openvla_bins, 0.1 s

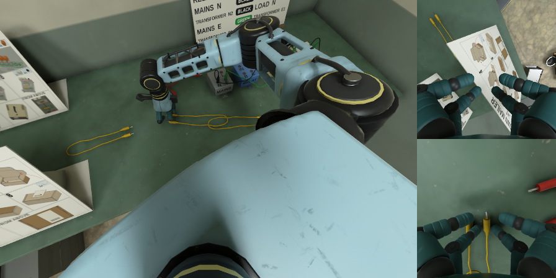R -167 -105 666, 0 38 93, 1 -93 38, 33, tips 19 -24 109, 19 24 109, -19 16 132, -19 -17 132. L -515 62 259, 0 38 92, -13 92 -38, 32, tips 19 24 109, 19 -24 109, -19 -17 131, -19 17 131. Base. Head -40 68. Camera 592, 0 -38 -93

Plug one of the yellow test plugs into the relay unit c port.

128 128 128 128 128 128 74 128 128 128 128 128 128 128 128 128 128 128 128 128 128 128 128 128 128 73 128 128 128 128 128 128 128 128 128 128 128 128 128 128 128 128 128
